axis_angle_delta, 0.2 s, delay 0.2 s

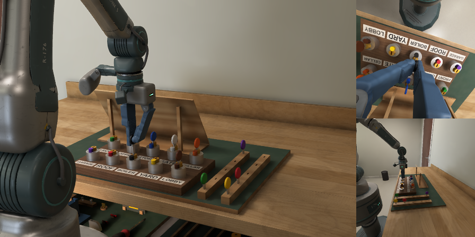R 382 197 102, -1 1 -100, -34 94 2, 4. Camera -228 -723 498, 61 74 -30, 76 -65 -5

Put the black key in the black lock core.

position: -0.1 -0.1 -1.0; rotation: 0.33 -0.94 0.12 0.1; gripper: 0.0
